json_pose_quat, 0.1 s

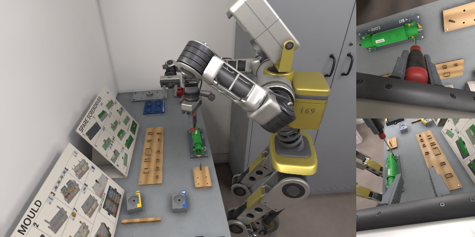R 544 -189 192, -21 86 -47, 97 24 0, 50. L 362 38 181, 0 0 -100, 16 99 0, 29. Base. Camera 128 903 758, 28 -81 -52, -96 -29 -7
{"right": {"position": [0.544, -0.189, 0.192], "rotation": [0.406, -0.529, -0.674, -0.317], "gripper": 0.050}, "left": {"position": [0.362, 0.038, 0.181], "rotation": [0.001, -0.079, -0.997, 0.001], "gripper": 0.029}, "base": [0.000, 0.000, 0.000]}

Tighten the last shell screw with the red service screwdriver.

{"left": {"rotation": [0.000, 0.171, -0.985, 0.001], "gripper": 0.022}}
